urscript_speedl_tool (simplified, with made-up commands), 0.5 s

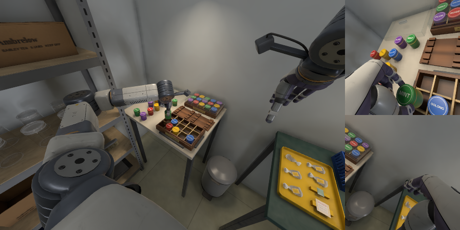R 301 209 275, 0 100 0, 64 0 77, 96, tips 15 -12 123, 21 106 124, 4 106 125, -13 107 122, -28 104 102. L -29 434 545, -1 100 0, 12 0 -99, 23, tips 15 -20 124, 15 -72 126, 7 -45 63, -10 -42 56, -22 -42 51. Base. Camera 544, 0 65 76, 100 0 0

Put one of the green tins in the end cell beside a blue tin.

right: speedl(in_tool([0.000, 0.000, 0.000, 0.00, 0.00, 0.00]), a=5)
right: rq_move(0)
right: set_thumb([0.000, 0.000, 0.000])
right: set_index([0.000, 0.000, 0.000])
right: set_middle([0.000, 0.000, 0.000])
right: set_ring([0.000, 0.000, 0.000])
right: set_little([0.000, 0.000, 0.000])
left: speedl(in_tool([0.000, -0.002, 0.036, 0.00, 0.00, 0.04]), a=5)
left: rq_move(235)
left: set_thumb([0.000, 0.000, 0.000])
left: set_index([0.000, 0.000, 0.000])
left: set_middle([0.000, 0.000, 0.000])
left: set_ring([0.000, 0.000, 0.000])
left: set_little([0.000, 0.000, 0.000])
set_base([0.000, 0.000, 0.000])
